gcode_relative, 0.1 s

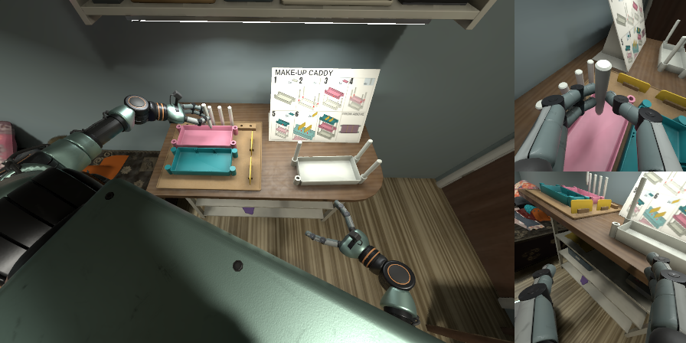R 386 -99 36, 46 82 -35, 89 -40 23, 126, tips 0 -75 146, 12 74 147, -12 74 147. L 547 468 152, 70 -54 -47, -61 -79 0, 10, tips 0 15 145, 12 -12 146, -12 -12 147. Base. Camera 113 30 677, 47 22 -86, 43 -90 0

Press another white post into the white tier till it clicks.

T2 G91 G1 X-1.9 Y-24.4 Z-0.1 A0.0 B0.1 C-2.1 S0.0
